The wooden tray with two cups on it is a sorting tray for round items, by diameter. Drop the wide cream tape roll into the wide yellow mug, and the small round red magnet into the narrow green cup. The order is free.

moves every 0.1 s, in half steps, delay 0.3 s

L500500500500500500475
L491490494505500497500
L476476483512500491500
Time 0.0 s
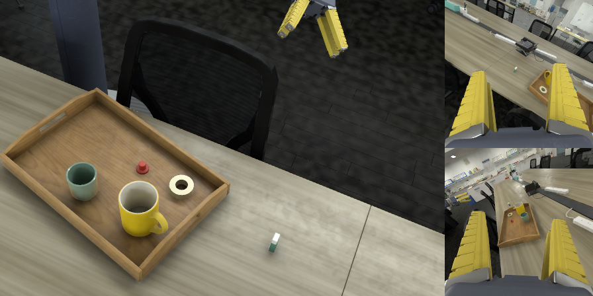C551 R359686483577514438439544434111e247680575 L567693480494523403408461496110e548699619

L458458468519502486500
L443448455527502482500
L431448445528504478500
L424454441526506476500
L421470437519510475500
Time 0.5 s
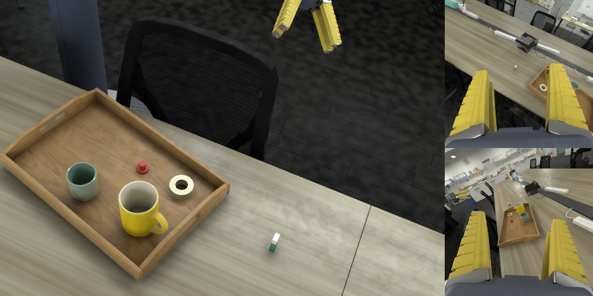C551 R359685483577514438439544434110e247680575 L559686474496536407405470493091e557688612

L416488434513516477500
L418514434506520478500
L421536435498524480500e515436427
L431554445493524485500e506456443
L444560457490524492500
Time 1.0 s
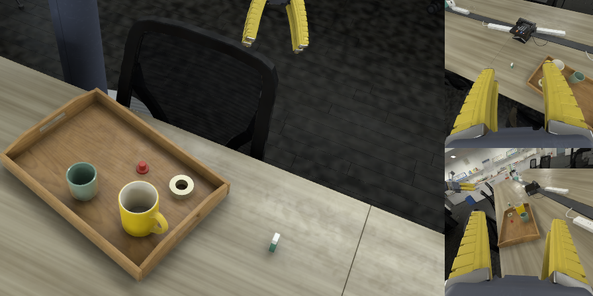C551 R359686483577514438439544434110e247680575 L538680457496551414400493500086e568665589

L449566464489524494500
L451578463489526496500
L449590464491526496500
L450596468491526498500
L451600472493526497500
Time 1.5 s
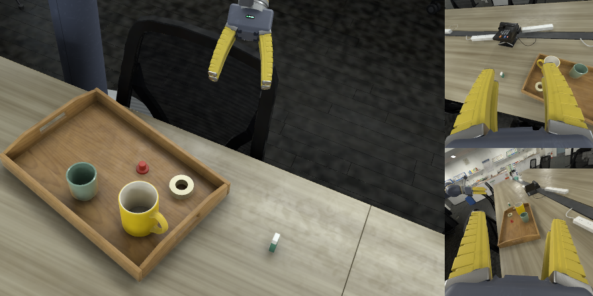C551 R359686483577514438439544434110e247680575 L523696445482545412402503521086e568663576

L454602475500526498500
L455602479506524499500e482510443
L457598481512520497500e478510437
L455596483519518494500e474514436
L458584486527516492500
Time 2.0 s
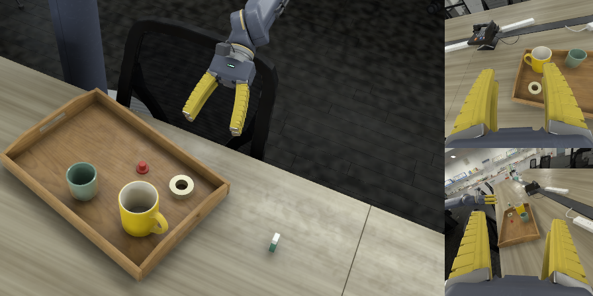C551 R359686483577515438439544434110e247680575 L511722438464544418410506543086e562673564

L463568491531512491500
L472544496525506493500
L483524497517502494500
L494510499509502496500
L500504500
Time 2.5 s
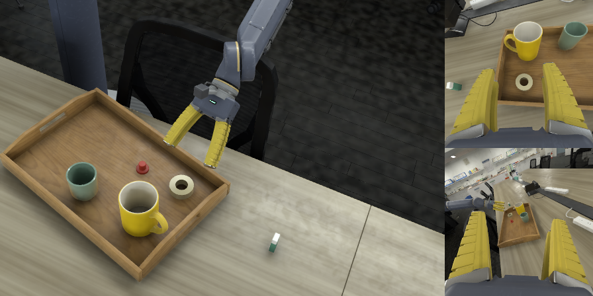C551 R359686483577515438439544434110e247680575 L501742435458562433416501554086e555677550

hold
hold
L497518497503502497500
L494540491509504494500
L489562486516506490500
